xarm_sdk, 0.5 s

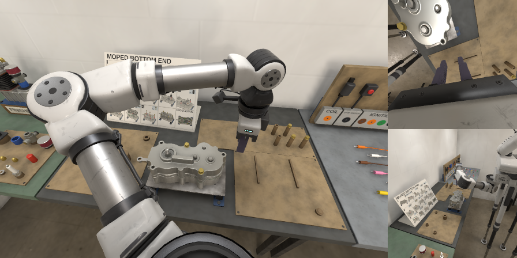R 592 -87 998, -1 0 -100, 99 -14 -1, 27. Base. Camera 250 10 1388, 70 8 -71, 12 -99 0
arm.set_servo_cartesian([592.2, -87.2, 998.1, -179.3, -0.1, 81.8])
arm.set_gripper_position(211)
base.move(0.0, 0.0, 0.0)

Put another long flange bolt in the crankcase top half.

arm.set_servo_cartesian([663.3, -186.1, 979.3, -179.7, -0.5, 109.7])
